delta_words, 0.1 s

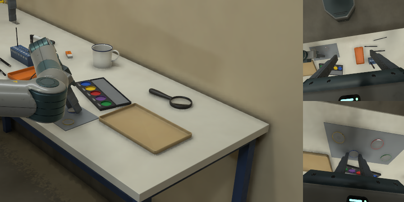R -233 818 1559, 32 90 30, -69 0 72, 37. L -503 548 1738, 0 100 0, -69 0 72, 128. Camera 838, 2 45 89, 100 -5 0

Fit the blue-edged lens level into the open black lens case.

R right 1 up 17 away 12 tipaway 0 close 2 L right 0 tipaway 0
